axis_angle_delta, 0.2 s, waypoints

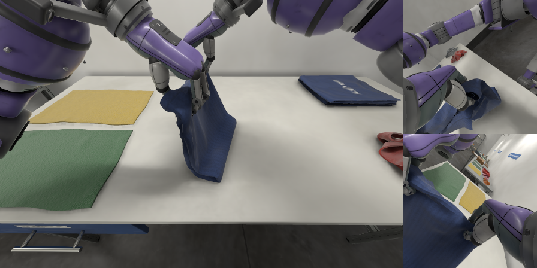R 606 7 1002, 11 0 -99, 13 99 2, 9, tips 18 38 122, 21 63 125, 4 62 124, -12 60 122. L 427 35 1003, 7 -1 -100, 13 99 0, 5, tips 16 -40 122, 21 -60 125, 4 -60 124, -13 -57 122. Base. Head 0 46. Camera 205 0 1160, 70 0 -72, 0 -100 0

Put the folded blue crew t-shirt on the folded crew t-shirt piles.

right position: 0.0 -1.4 1.7; rotation: 0.00 -0.83 0.55 1.8; gripper: 0.0; thumb: 0.0 1.4 -0.6; index: -0.1 -1.1 -0.4; middle: 0.0 -0.4 -0.1; ring: 0.0 -0.1 0.0
left position: -0.1 -1.9 1.7; rotation: 0.00 -0.83 0.55 1.8; gripper: 0.0; thumb: 0.2 -1.4 -0.6; index: -0.1 1.0 -0.3; middle: 0.0 0.4 -0.2; ring: 0.0 0.1 -0.1
base: 0.0 0.0 0.0
head: -0.1 0.0
